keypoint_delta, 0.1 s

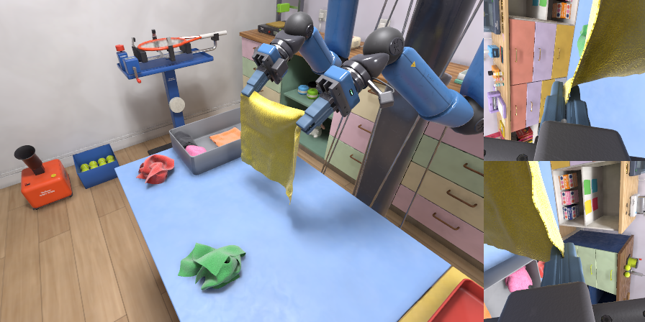R 9 290 665, -62 59 -52, -45 -81 -38, 2. L 127 290 490, -72 59 -38, 52 81 28, 6. Base. Camera 607, -2 62 79, 100 3 0

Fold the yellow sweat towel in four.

R500500500498496498502504502 L500500500497496499503504501 B500500500
